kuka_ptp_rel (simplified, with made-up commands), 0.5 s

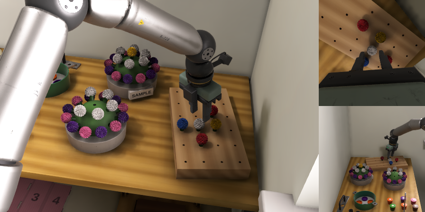R joints 9 45 -35 87 31 48 -12, 561 -335 108, 12 -11 -99, -67 -75 0, 38. Torso joints 537. Camera -218 -307 736, 78 9 -62, 14 -99 4

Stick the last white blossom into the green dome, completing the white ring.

PTP_REL {A1 1.11, A2 2.23, A3 1.61, A4 0.27, A5 1.17, A6 -2.63, A7 -0.85}
